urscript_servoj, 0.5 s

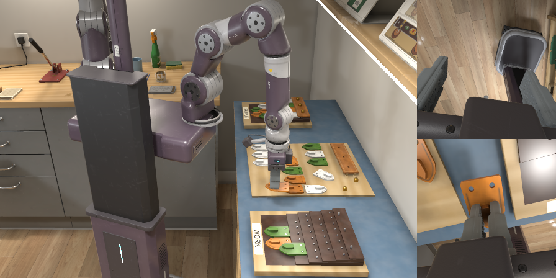R joints 99 19 33 123 6 5 -32, 21 -441 99, 1 1 -100, -96 -28 -1, 11. L joints 32 21 0 115 0 44 -32, 364 377 263, 0 0 -100, 0 -100 0, 94. Torso joints 851. Base. Camera -1066 -697 849, 81 35 -47, 39 -92 -3
servoj([1.7327, 0.3333, 0.5747, 2.1491, 0.1094, 0.0934, -0.5545]) # right
rq_move(225) # right
servoj([0.5585, 0.3611, -0.0087, 2.0124, 0.0037, 0.7760, -0.5618]) # left
rq_move(0) # left
set_torso([0.851])
set_base([0.000, 0.000, 0.0000])

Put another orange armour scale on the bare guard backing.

servoj([2.0223, 0.5235, 0.4422, 1.8621, 0.0025, 0.3210, -0.7990]) # right
rq_move(255) # right
servoj([0.5585, 0.3595, -0.0110, 2.0111, 0.0031, 0.7809, -0.5615]) # left
set_torso([0.850])
set_base([0.000, 0.000, 0.0004])
